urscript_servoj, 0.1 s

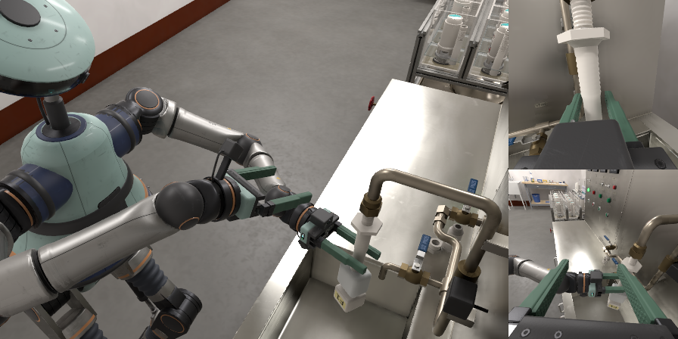R joints 117 31 -95 85 -46 34 -22, 537 49 609, 35 87 -35, 93 -38 0, 80. L joints 60 29 -58 90 -5 -36 63, 698 94 444, 96 -28 -1, -28 -96 0, 38. Torso joints 301. Camera 766 -509 1150, -36 68 -65, 88 47 1
servoj([2.0496, 0.5414, -1.6555, 1.4863, -0.8033, 0.5983, -0.3889]) # right
rq_move(0) # right
servoj([1.0438, 0.4996, -1.0048, 1.5621, -0.0857, -0.6339, 1.1014]) # left
rq_move(135) # left
set_torso([0.301])

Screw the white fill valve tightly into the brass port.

servoj([2.0476, 0.5428, -1.6566, 1.4885, -0.8043, 0.5964, -0.3896]) # right
servoj([1.2366, 0.6482, -1.2610, 1.4373, 0.2112, -0.1460, 1.0805]) # left
set_torso([0.302])
